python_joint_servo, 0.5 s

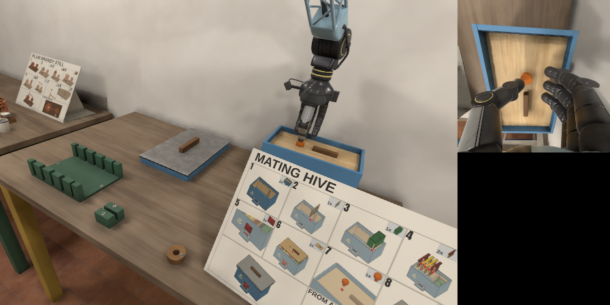R joints 62 86 28 50 -36 50 -13, 610 -675 206, 2 0 -100, 92 -39 2, 36, tips 0 -31 176, 30 28 178, 0 29 178, -30 28 178. Torso joints 892. Base. Camera -165 -458 514, 87 3 -49, 10 -99 11
arm.servo_j([1.090, 1.505, 0.488, 0.867, -0.635, 0.874, -0.222])
arm.gripper.move(0.036)
arm.move_thumb(0.000, -0.031, 0.176)
arm.move_index(0.030, 0.028, 0.178)
arm.move_middle(0.000, 0.029, 0.178)
arm.move_ring(-0.030, 0.028, 0.178)
torso.move(0.892)
base.move(0.000, 0.000, 0.000)

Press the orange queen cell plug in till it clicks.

arm.servo_j([1.056, 1.581, 0.493, 0.735, -0.622, 0.914, -0.257])
arm.move_middle(0.000, 0.030, 0.179)
